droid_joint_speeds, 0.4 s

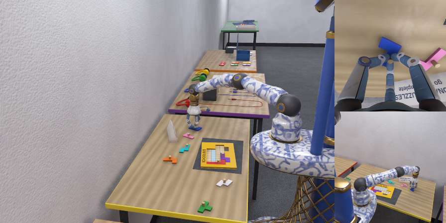R joints 48 77 41 46 -43 68 -78, 586 -352 29, 0 0 -100, 49 87 0, 6, tips 0 -10 145, 9 5 146, -10 6 146. Torso joints 551. Base. Camera 269 1596 899, 23 -90 -36, -97 -24 -3

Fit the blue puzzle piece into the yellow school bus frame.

[0.02, -0.10, 0.01, 0.07, 0.03, 0.03, 0.02, 1.00, 0.000, 0.000, 0.002, 0.000, 0.000, 0.000, 0.000, 0.000, 0.000, 0.000, 0.000, 0.000, 0.000]
